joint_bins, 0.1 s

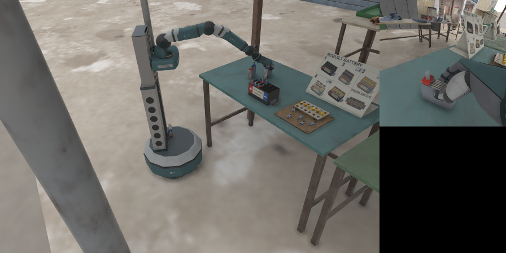R joints 1 72 57 4 46, 858 24 920, 31 43 -85, 81 -59 0, 22, tips 15 27 124, 21 64 125, 4 64 125. Torso joints 730. Base. Camera 293 -1965 1919, -4 79 -61, 100 -1 -9

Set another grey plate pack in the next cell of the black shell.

128 125 131 129 128 19 128 128 128 128 127 128 128 127 128 128 128 128 128
